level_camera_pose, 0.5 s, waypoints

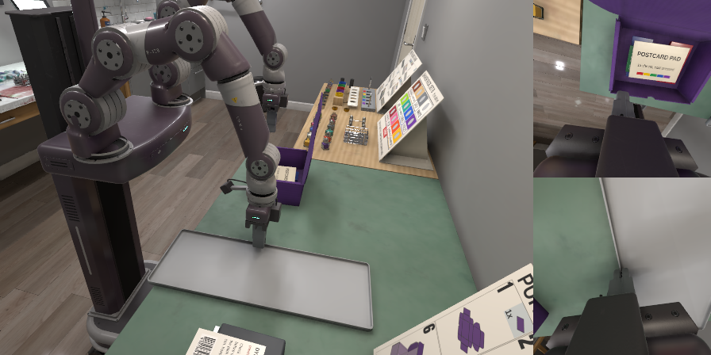R 8 557 631, 0 100 0, -21 -1 -98, 3. L 34 418 1022, 0 100 1, -19 1 -98, 0. Base. Camera 574, 2 51 86, 100 -5 0
R502639408500600500479499402003 L509605506500600501481501402000 B500500500

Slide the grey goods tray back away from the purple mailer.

R523639402501600499479499402000
